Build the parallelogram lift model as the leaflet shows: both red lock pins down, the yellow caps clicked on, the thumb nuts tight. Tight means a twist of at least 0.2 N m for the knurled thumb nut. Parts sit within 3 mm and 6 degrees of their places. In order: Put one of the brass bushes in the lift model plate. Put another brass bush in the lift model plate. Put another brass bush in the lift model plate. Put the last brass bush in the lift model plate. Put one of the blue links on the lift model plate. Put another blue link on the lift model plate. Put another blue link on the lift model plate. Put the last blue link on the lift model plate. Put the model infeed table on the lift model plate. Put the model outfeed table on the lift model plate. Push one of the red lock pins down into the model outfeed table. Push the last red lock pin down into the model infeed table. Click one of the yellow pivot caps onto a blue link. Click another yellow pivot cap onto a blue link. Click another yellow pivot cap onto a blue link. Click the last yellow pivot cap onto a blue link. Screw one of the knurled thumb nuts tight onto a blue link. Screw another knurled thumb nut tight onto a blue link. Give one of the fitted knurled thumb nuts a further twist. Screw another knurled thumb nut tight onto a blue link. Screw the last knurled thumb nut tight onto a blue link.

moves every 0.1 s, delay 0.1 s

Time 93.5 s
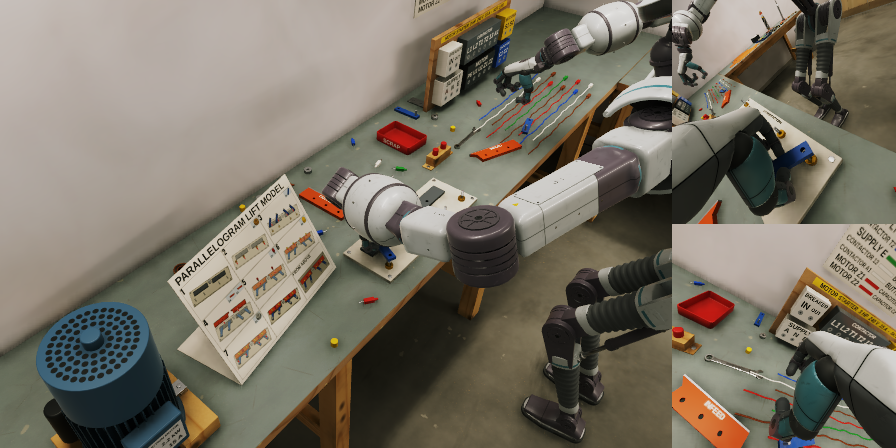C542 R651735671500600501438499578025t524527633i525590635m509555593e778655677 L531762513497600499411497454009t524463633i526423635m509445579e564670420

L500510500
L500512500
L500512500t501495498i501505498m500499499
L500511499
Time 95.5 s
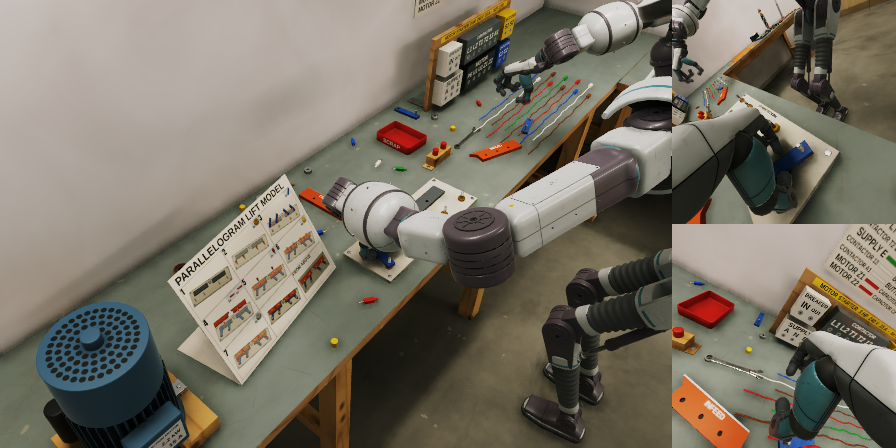C542 R651735671500600501438499578025t524527633i525590635m509555593e778655677 L530769513497600499411497454019t524469634i525414635m509446592e563672421

L494500501501493498500
L494499501501493498500
L496500500501495498500
hold
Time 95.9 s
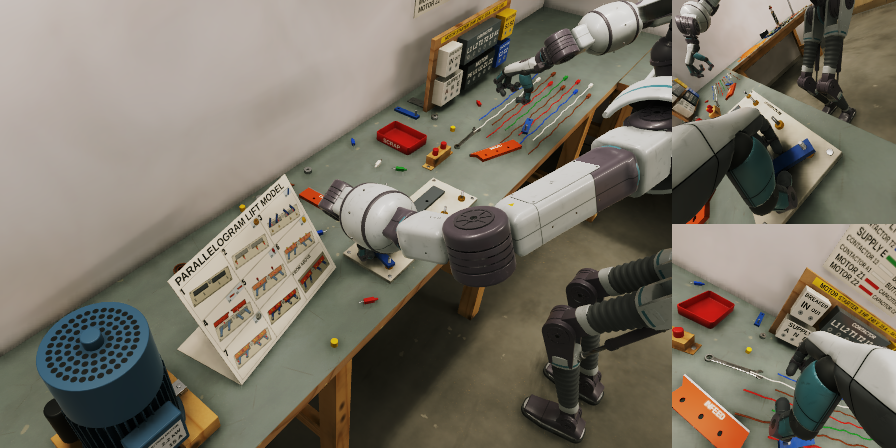C542 R651735671500600501438499578025t524527633i525590635m509555593e778655677 L529769514499600499415499447019t524469634i525414635m509446592e563671421

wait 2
Lt500497499i500503500
Lt500496499i500505500
Lt500496500
Li500505500
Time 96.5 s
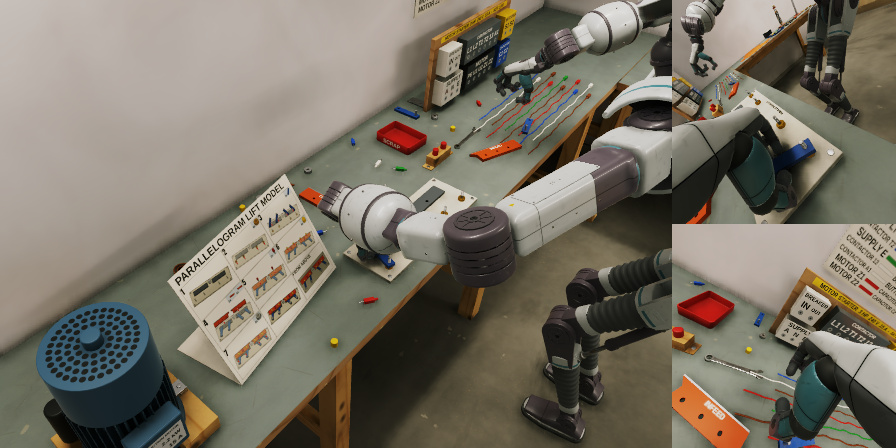C542 R651735671500600501438499578025t524527633i525590635m509555593e778655677 L528769514500600500416500446015t524467633i526417635m509446592e563671421

Lt500498500i500505500
Lt500498500
Lt500498500i500502500
Lt500501499
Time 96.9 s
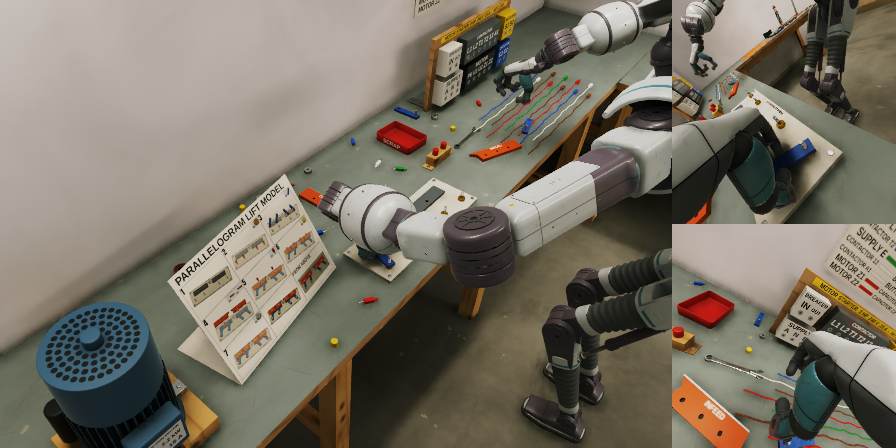C542 R651735671500600501438499578025t524527633i525590635m509555593e778655677 L528769514500600500416500446010t524464633i526422635m509446592e563671421

Lt500499499i500503499m500500498
Lt501498498i501504498m500501496
Lt501496499i501504498
Li501504499m500500496
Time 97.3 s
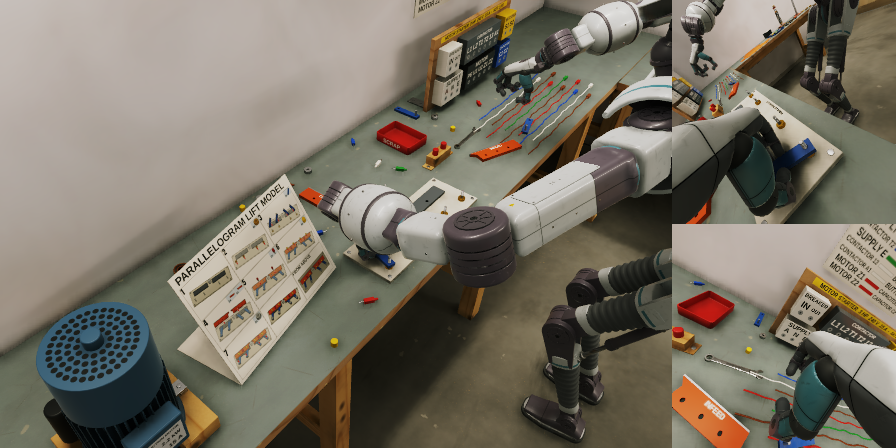C542 R651735671500600501438499578025t524527633i525590635m509555593e778655677 L528769514500600500416500446009t524464633i526423635m509446590e563671421

Lt500496499m500500496
Lm500500496
Li500504498m500500496
L500501500500501500500m500500496
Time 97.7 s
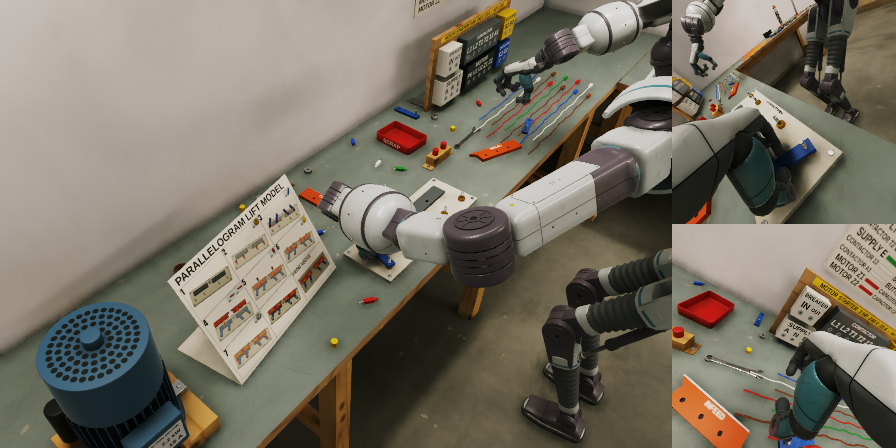C542 R651735671500600501438499578025t524527633i525590635m509555593e778655677 L528769514500600500416500446008t524464633i527423635m509446585e563671421

L501501501500502500500
L502500501500504500500m500500497
L503500501500507500500
L503500502500508500500m500499498
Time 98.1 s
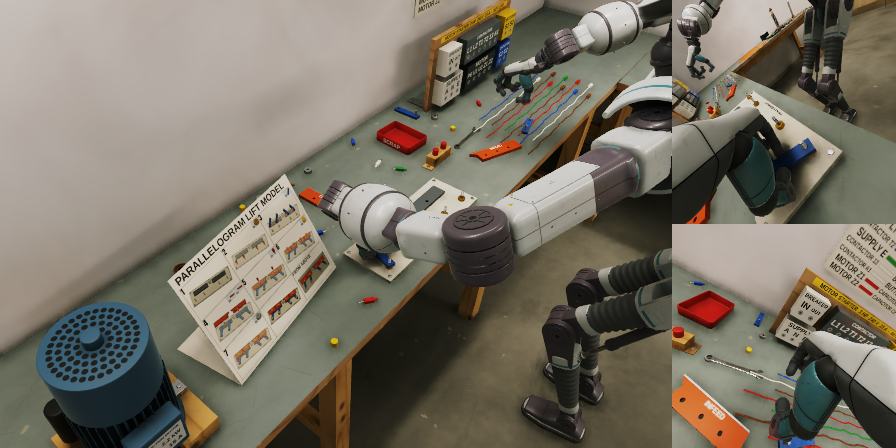C542 R651735671500600501438499578025t524527633i525590635m509555593e778655677 L529769514500600500414500450008t524464633i526424635m509446581e563672422

L502500502500507500500
L502500501500505500500
L501500501500503500500
L500500500500502500500
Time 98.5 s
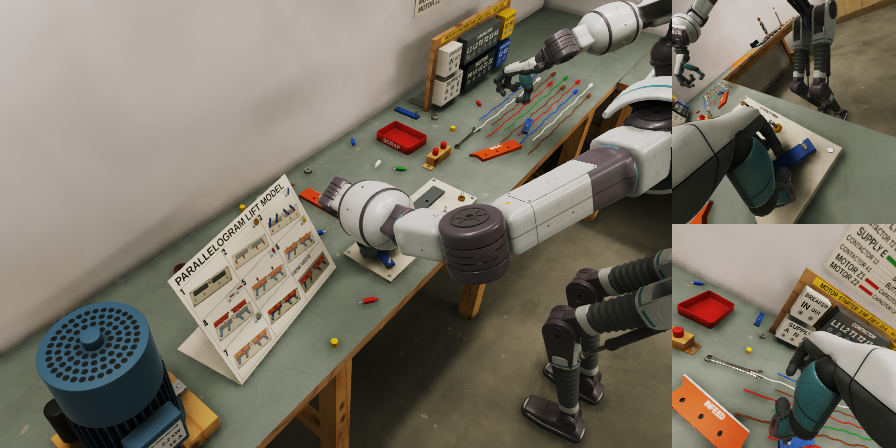C542 R651735671500600501438499578025t524527633i525590635m509555593e778655677 L530769515500600500409500458009t524463633i526424635m509445579e562672424

L500500500
Lt500498499i500502499
Lt499500500i500501500
Lt500501500i500499500
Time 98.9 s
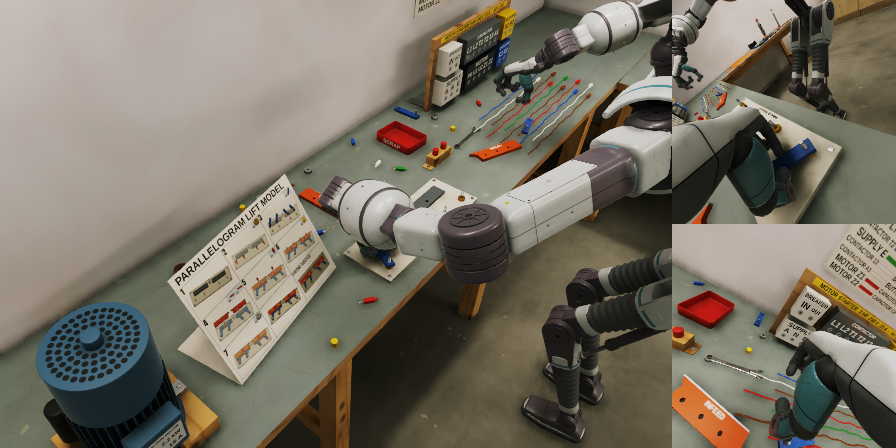C542 R651735671500600501438499578025t524527633i525590635m509555593e778655677 L530769515500600500409500459009t524464633i526423635m509445579e562672424

hold
Lt500502500i500499500
Li500499500
Lt500506501i499495500m500500501
Lt500506500i499492499m500501506
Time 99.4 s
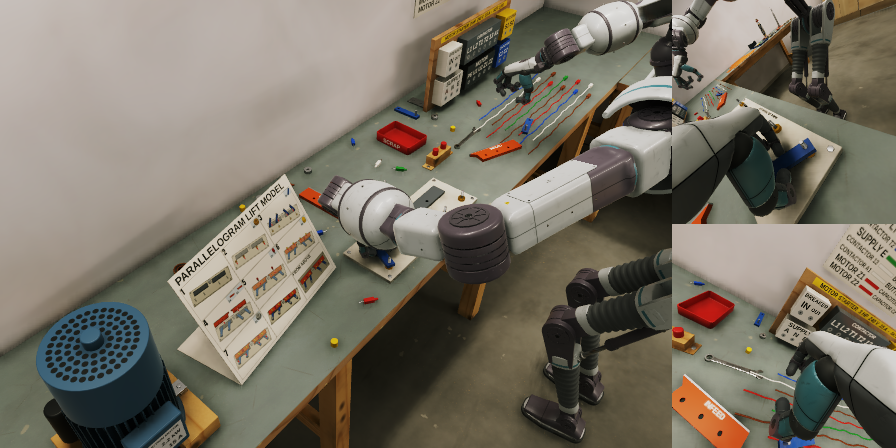C542 R651735671500600501438499578025t524527633i525590635m509555593e778655677 L530769515500600500409500459012t524466633i526421635m509445579e562672424

Lt500503500i499494500m500500507
Lm500500508
Lm500500507
Lt500499500m500500506
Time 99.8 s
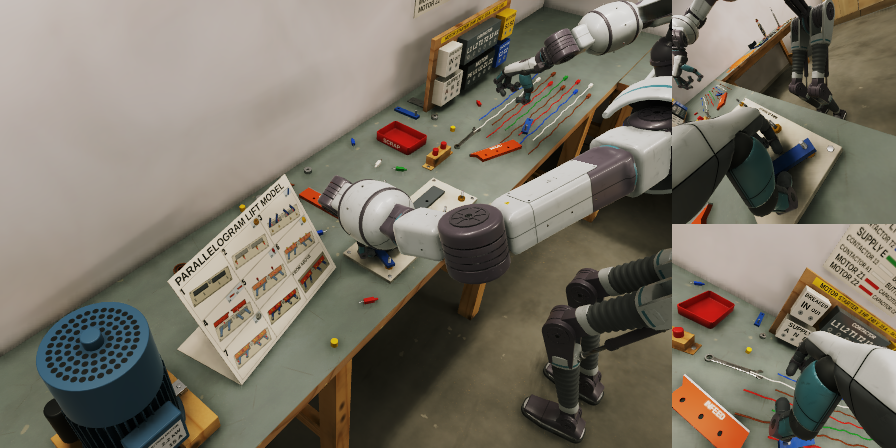C542 R651735671500600501438499578025t524527633i525590635m509555593e778655677 L530769515500600500409500459020t524470633i525414635m509446588e562672424

hold
hold
R506504504500498500500 L500491500t500501500i500498500
R512510508500495500500t500502500i500497499m500500499 L500482500
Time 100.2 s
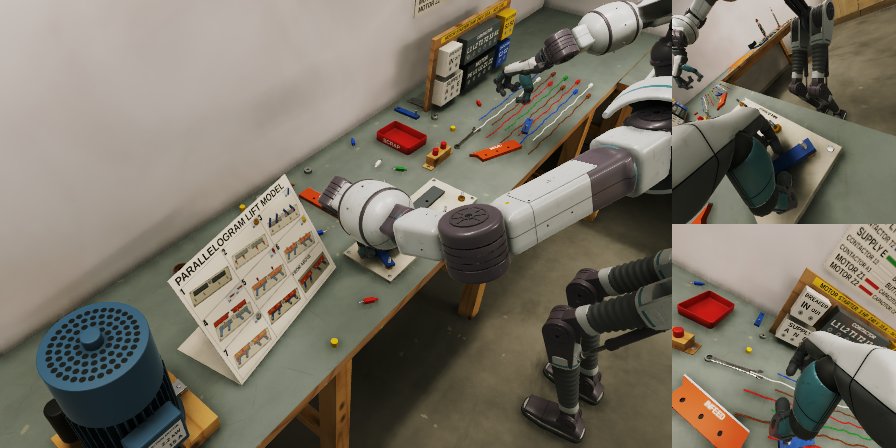C542 R651735671500600501438499578025t524527633i525590635m509555593e778655677 L530769515500600500409500459019t524470633i525414635m509446592e562672424

R522516513500491500500t500501500i500499500m500499500 L498471499500495500500
R529522518500488500500i500499500m500499500 L495467496500489500500
R535528522500485501500t500503500i500497500m500500498 L488466491500478500500
R537532524500483501500t500500501i500499500m500501500 L481467487500470500500e519484471
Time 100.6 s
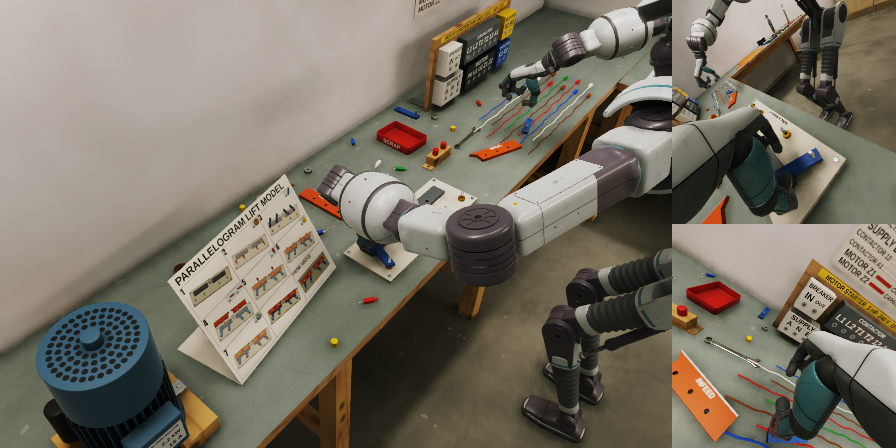C542 R661743678501600501427500569023t524528633i525589635m509554593e789659672 L528757514499600500414499449021t524471633i525413635m509446592e564669420

R537535523500482501500t500502500i500497500m500500499 L476469484500465499500e521483470
R533536521500484501500t500499500i500501500m500500502 L474469483501464499500
R524534516500488500500m500500501 L474471482501463500500
R515529510500491500500t500499500 L474471482500463500500
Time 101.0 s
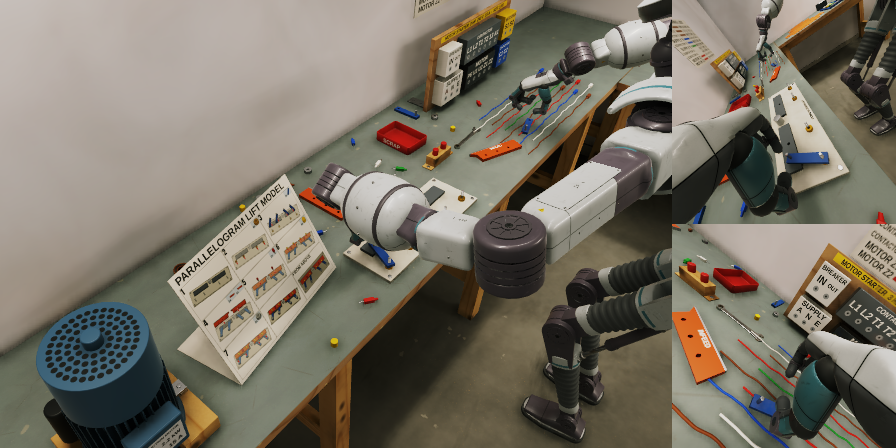C542 R676758687501600501413500549021t524529633i525587635m509554592e805663661 L518743507500600500449500414021t524471633i525413635m509446592e572663409

R507521504 L473472482500464500500
R503514501 L473471482501464501500
R500508501 L473471482501464501500
R500505500 L474471482500464501500
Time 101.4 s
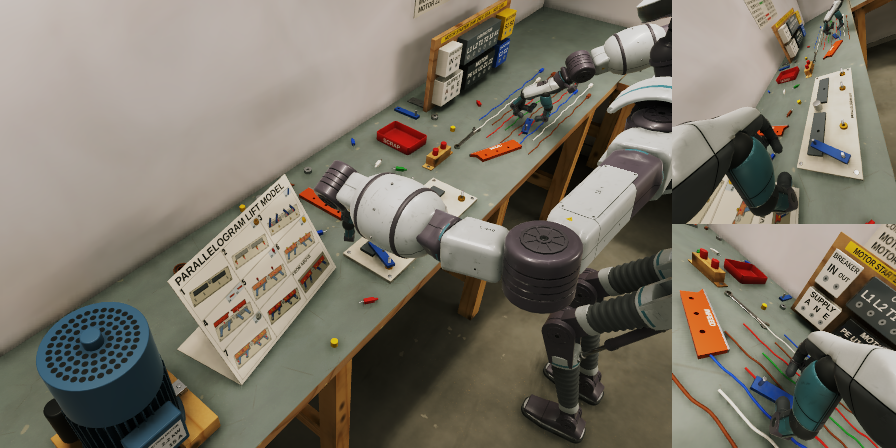C542 R678766688501600501410500544022t524528633i525588635m509554593e805663661 L507732500500600500500500400021t524471633i525413635m509446592e581660398

L473471483500464501500
L473471483500464501500
L473471483500464501500
L474471483500463501500
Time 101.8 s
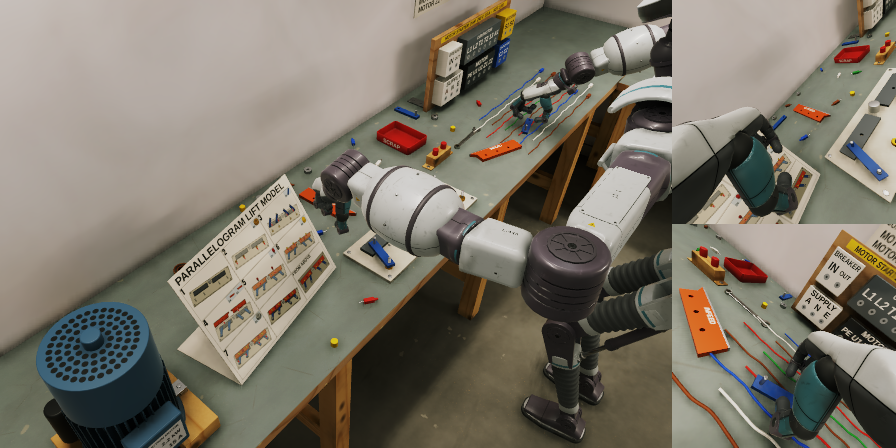C542 R678767688501600501410500544022t524528633i525588635m509554593e805663661 L496719492501600500550500413021t524471633i525413635m509446592e588658392

L474471483500463501500
L473471482499464501500
L473471482499464500500
L473471483499464500500
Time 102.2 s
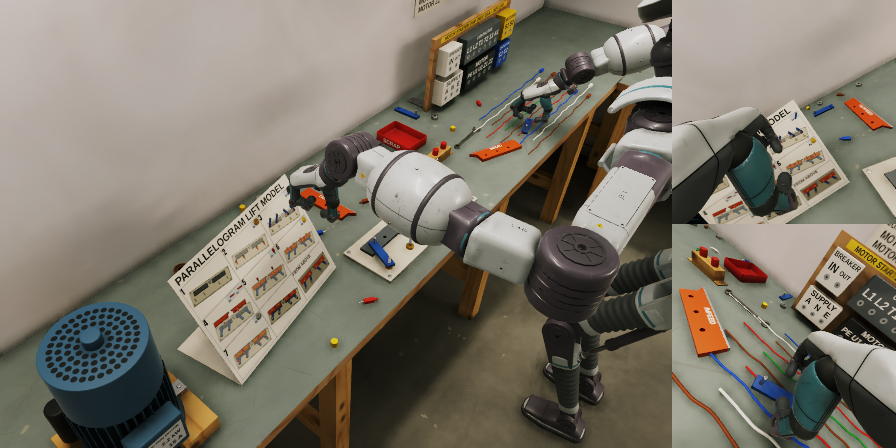C542 R678767688501600501410500544022t524528633i525588635m509554593e805663661 L485707485501600501587500450021t524471633i525413635m509446592e589657391

L473471483499464501500
L473472484498466501500
L475473484498478501500
L477476485498491500500
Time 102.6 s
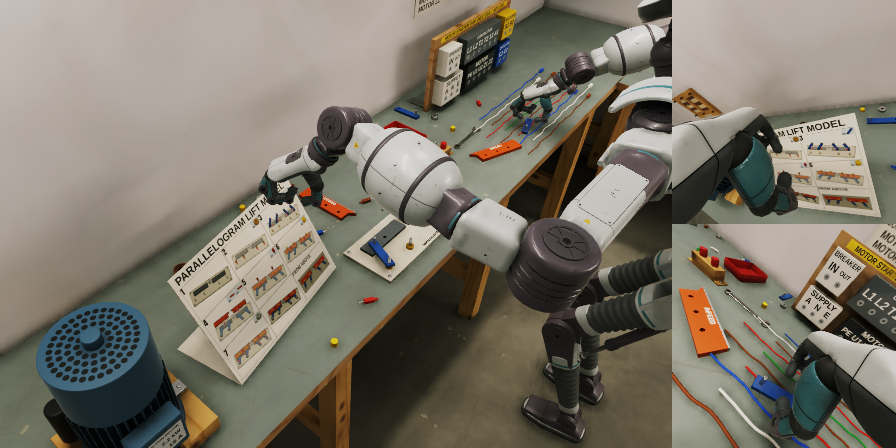C542 R678767688501600501410500544022t524528633i525588635m509554593e805663661 L474695478500600502600500497021t524471633i525412635m509446592e584657396

L482481488
L488488492
L494494497499500501500
hold
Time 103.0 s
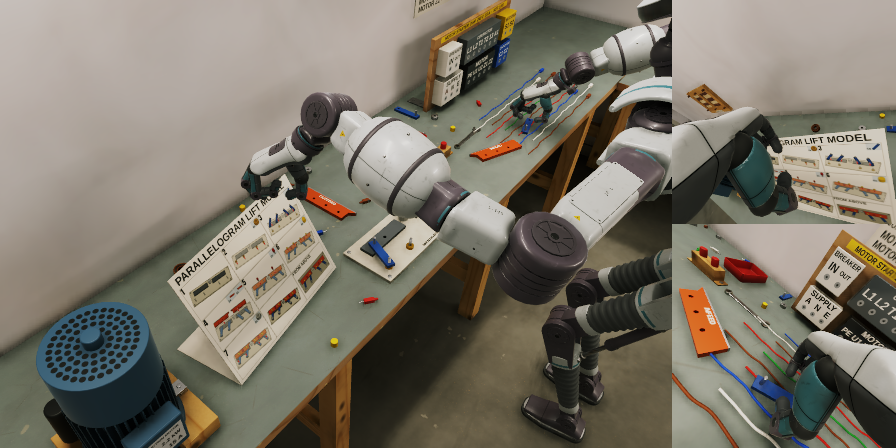C542 R678767688501600501410500544022t524528633i525588635m509554593e805663661 L468688474500600500600500501021t524471633i525412635m509446592e580657400

hold
hold
R501508500
R501515501500499500500
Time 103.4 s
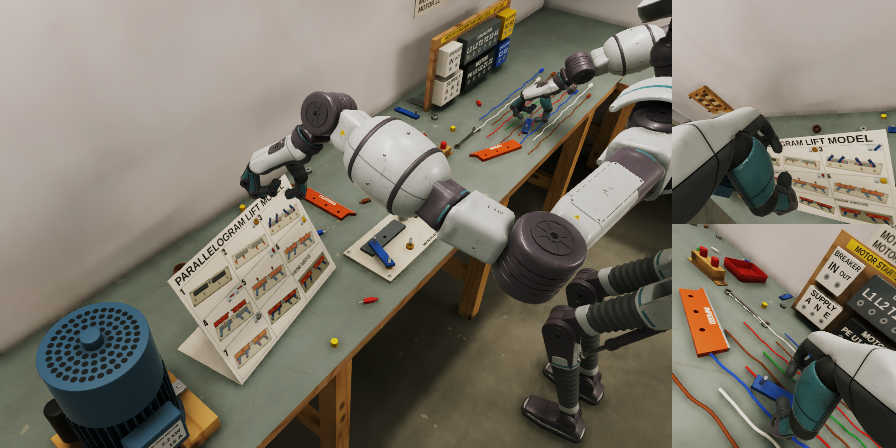C542 R678767688501600501410500544022t524528633i525588635m509554593e805663661 L467688474500600500600500501021t524471633i525412635m509446592e580657400

R501518500 L500500500
R500515500
R501511500
R500506500
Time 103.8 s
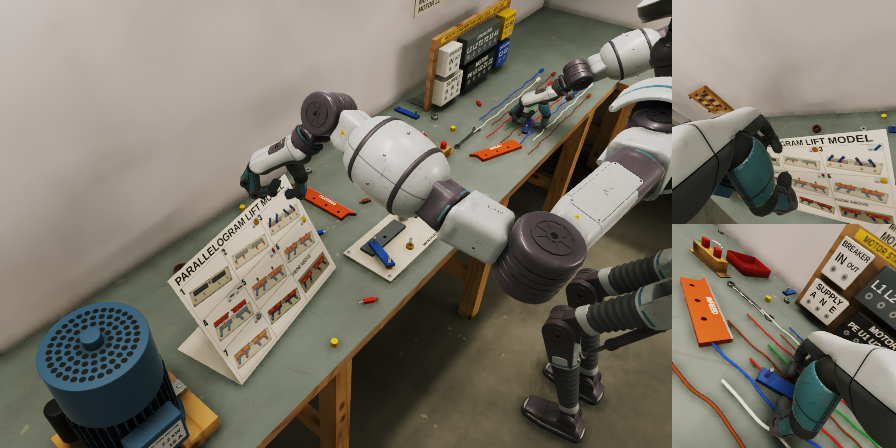C542 R679774689501600501410500543022t524528633i525588635m509554593e802664663 L467688474500600500600500501021t524471633i525413635m509446592e580657400

R500503500
Ri500500501
hold
Rt500502500
Rt500505500i501496501
hold
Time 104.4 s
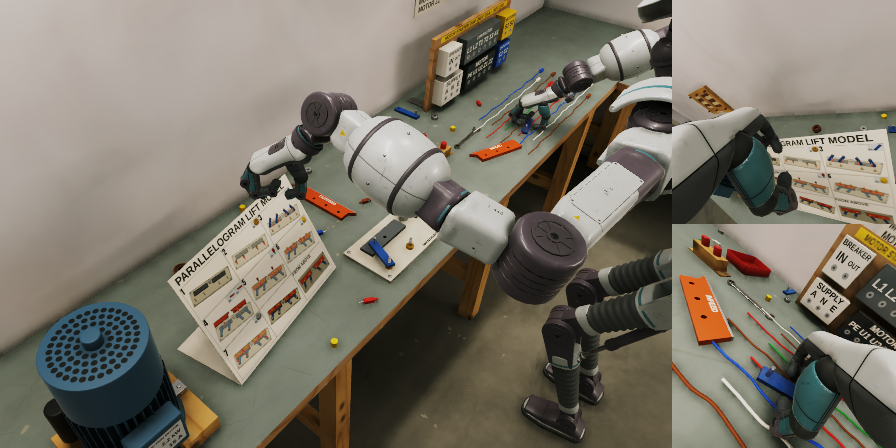C542 R679774689500600501410500543022t524529633i525587634m509554593e801664664 L467688474500600500600500501021t524471633i525413635m509446592e580657400

Ri500496501
Rt500502500i500496501
Ri500496501
Rt499502500i500496501
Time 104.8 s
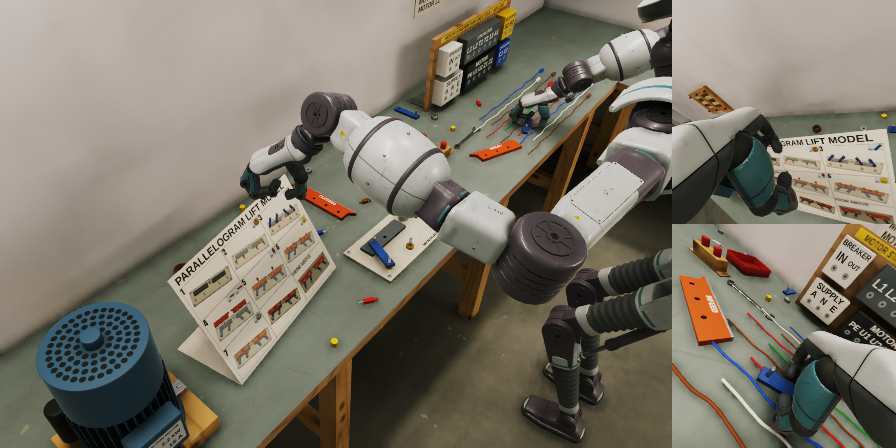C542 R678774689500600501410500543015t525533633i526583635m509554593e801664664 L467688474500600500600500501021t524471633i525412635m509446592e580657400

Rt499503500i500496501
Rt500503500i501496501
Rt500503500i500496501
Rt500499500i500499500
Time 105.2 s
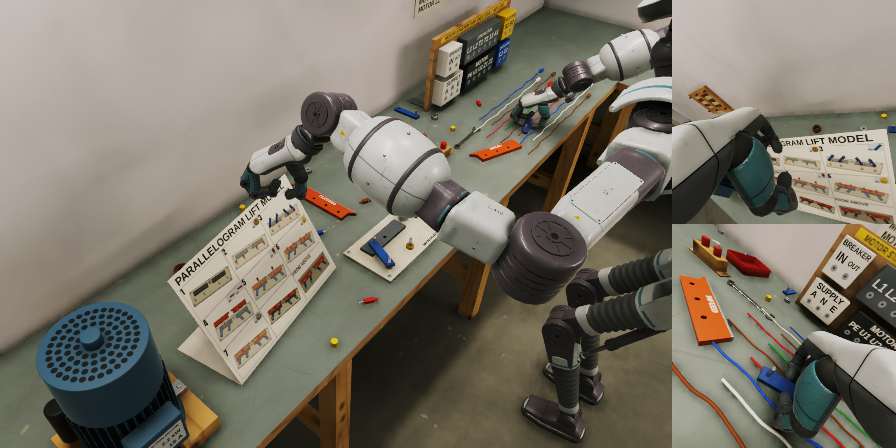C542 R678774689500600501410500543010t524536633i526578635m509554593e801664664 L467688474500600500600500501021t524471633i525413635m509446592e580657400

Rt500501499i500498499m500500498
Rt501502498i501497498m500499496
hold
Rt501504499m500500496
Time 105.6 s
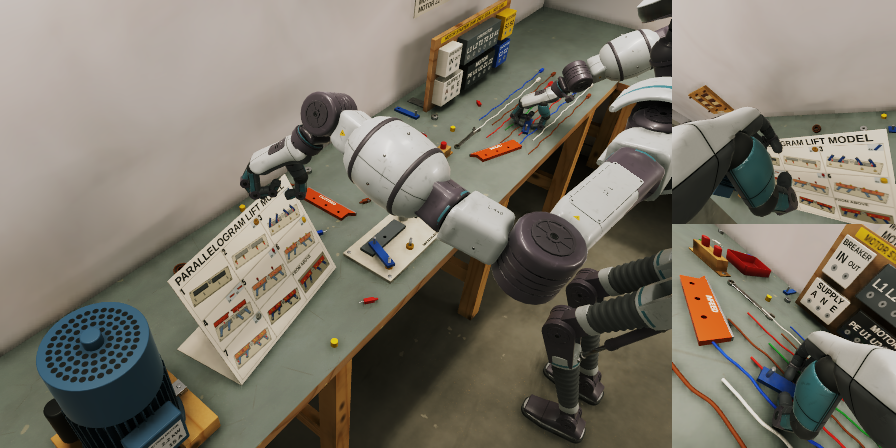C542 R679775689500600501410500543009t524536633i526577634m509554591e801664664 L467688474500600500600500501021t524471633i525412635m509446592e580657400

Ri500497500m500500496
Rm500500496
R500500500m500500496
R500498500
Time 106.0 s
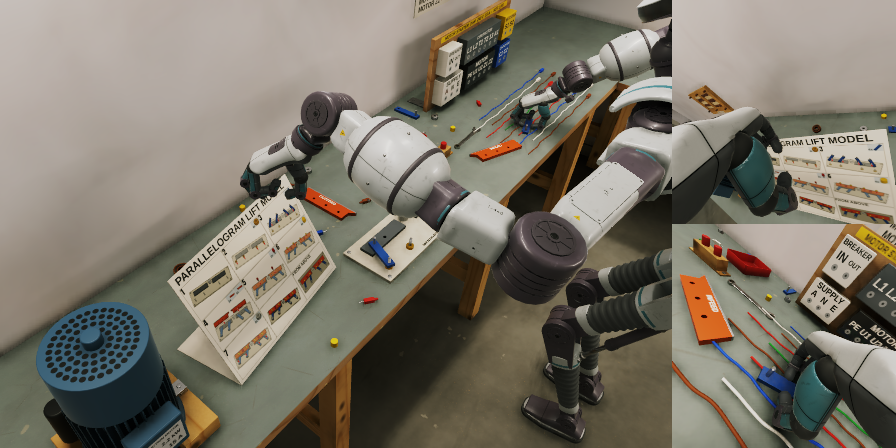C542 R679775689501600501410500543008t524537633i527577634m509554586e801664664 L467688474500600500600500501021t524471633i525413635m509446592e580657400

R500493500m500500496
R500486500500502500500
R498480498500505500500t500504499i501496499m500501497
R493472492500509500500
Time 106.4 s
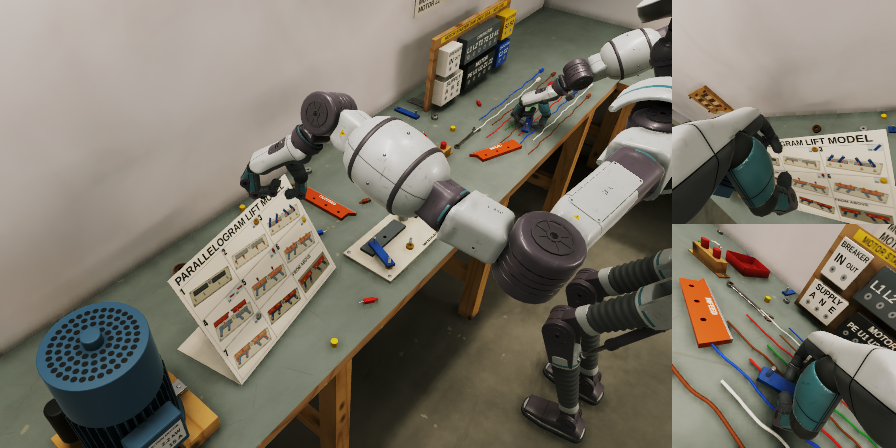C542 R679772689501600501410500544008t524537633i526577635m509554581e803663663 L467688474500600500600500501021t524471633i525412635m509446592e580657400

R486465484500512500500
R477468472500515499500m500501498
R469476462500516499500
R463485455500517500500
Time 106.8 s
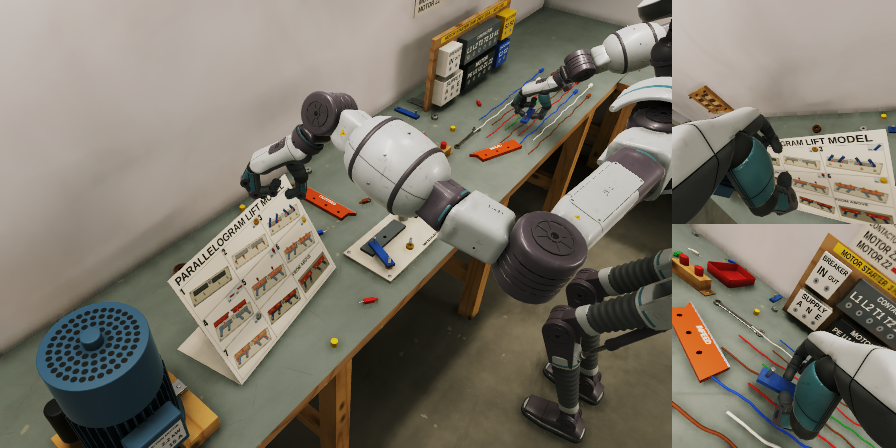C542 R673759682501600501419500559009t524537633i527577635m509555580e802663663 L468688474500600500600500501021t524471633i525413635m509446592e580657400

R460493453500518500500
R460498452500518499500
R461500453501517499500e412504535
R462501454501517499500e406504530
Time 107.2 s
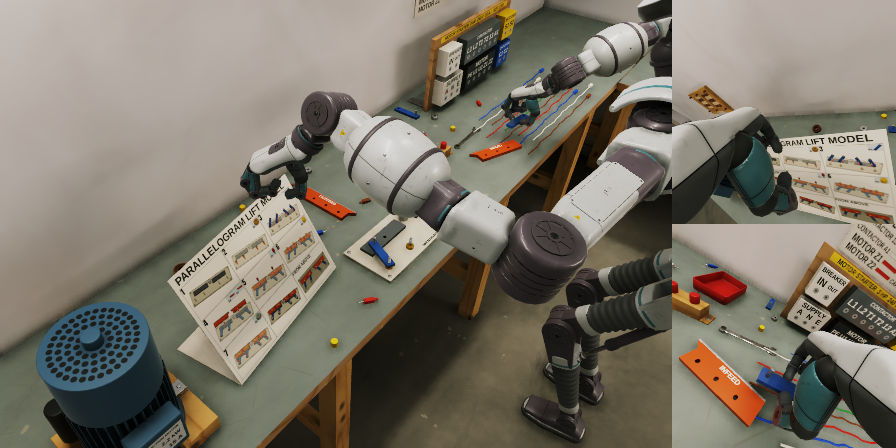C542 R657755663500600501437499577009t524537633i527577635m509556578e779663677 L467688474500600500600500501021t524471633i525413635m509446592e580657400

R461500454500517499500e400507522
R461501453500517499500e399512514
R461501453500517499500e398517504
R461501452500517499500e399519495
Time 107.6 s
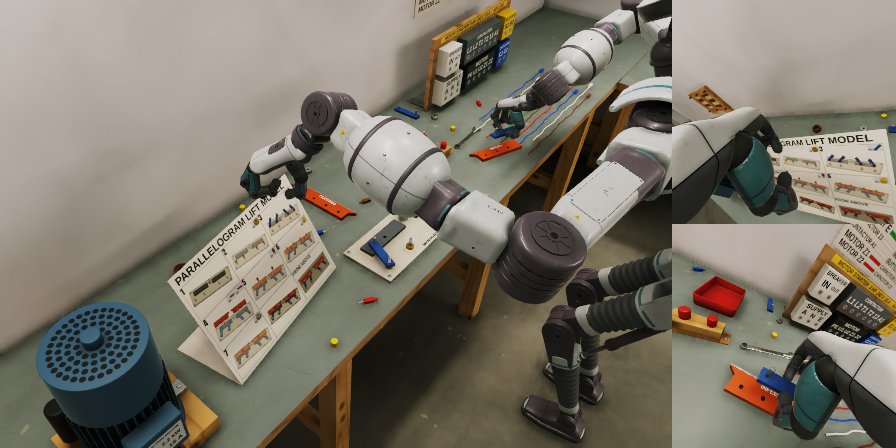C542 R643755647499600501455499589009t524537633i527577635m509556578e740666687 L467688474500600500600500501021t524471633i525412635m509446592e580657400

R461501452500518499500e402521487
R460501452500518499500
R461501452500517499500e414521473
R461500453500517499500e414501468
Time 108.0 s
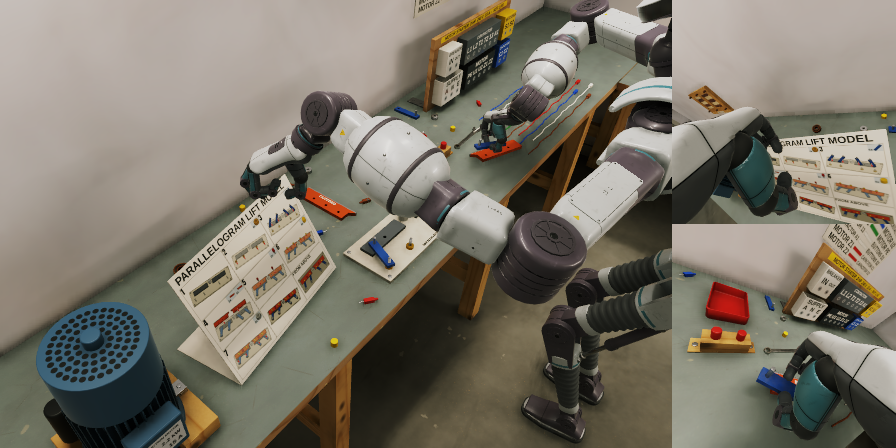C542 R625755624499600501482499598009t524537633i527577635m509556578e701675682 L467688474500600500600500501021t524471633i525413635m509446592e579657400

R462501454500517499500e413478463
R462500454500517500500e415463456
R461500453500518500500e421457451
R461499453500517500500e429459446
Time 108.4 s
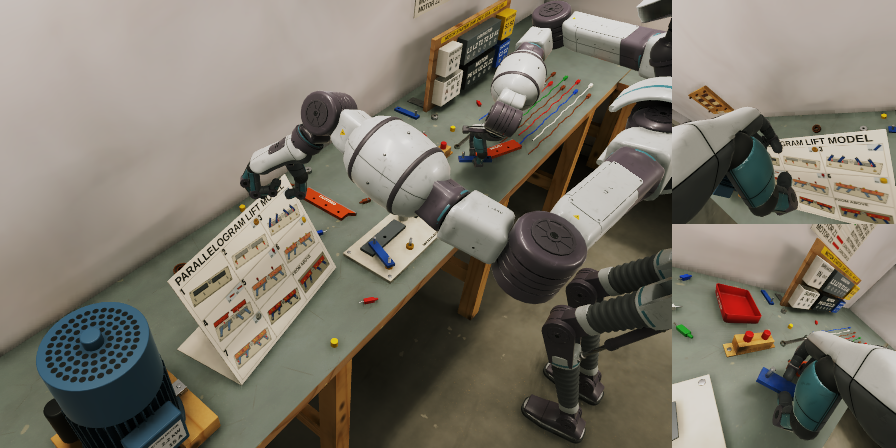C542 R608755605499600501507499600009t524537633i527577635m509556578e666669668 L467688474500600500600500501021t524471633i525413635m509446592e580657400

R461501454500514499500e442476448
R465502459499509500500e454483451
R472505466499504500500e467492461
R480506477e479500473
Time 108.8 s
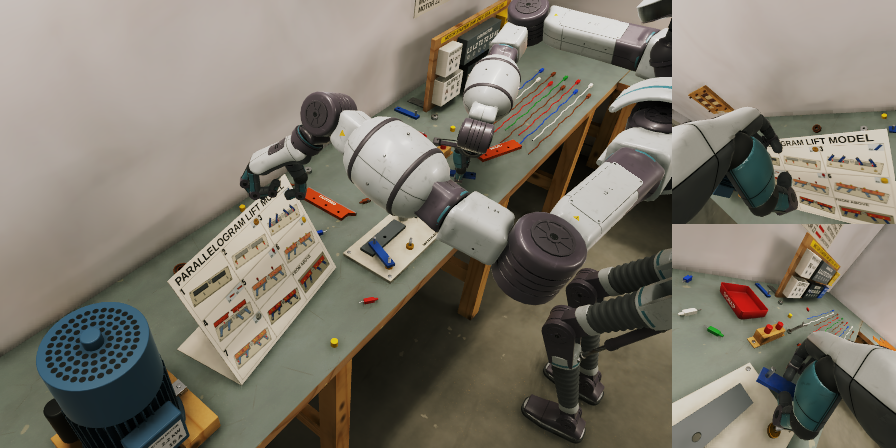C542 R594756587500600501525499597009t524537633i527577635m509556578e640658646 L467688473500600500600500501021t524471633i525412635m509446592e580657400

R489509487
R496508495
R499506499
hold
